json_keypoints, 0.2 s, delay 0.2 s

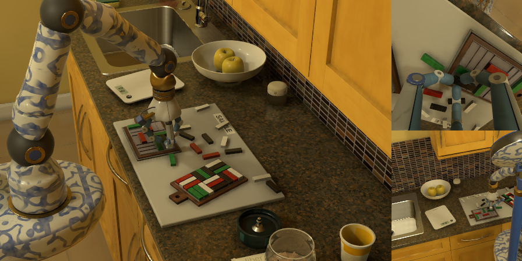R 423 83 39, 0 0 -100, 0 100 0, 15, tips 0 -15 132, 14 7 133, -13 7 133. Base. Camera 12 -1372 1056, 27 79 -54, 94 -33 -1
{"arm": {"points": [423.2, 83.5, 158.9, 423.1, 65.9, 38.9, 423.3, 100.8, 38.9], "thumb": [0.0, -14.8, 132.0], "index": [14.3, 7.4, 132.7], "middle": [-13.5, 7.3, 133.0]}, "base": [0.0, 0.0, 0.000]}

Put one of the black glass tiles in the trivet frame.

{"arm": {"points": [423.4, 83.7, 149.1, 423.2, 67.7, 29.1, 423.7, 99.4, 29.1], "thumb": [0.0, -15.3, 131.9], "index": [12.6, 7.2, 131.5], "middle": [-10.7, 7.1, 131.5]}, "base": [0.1, -0.1, 0.000]}
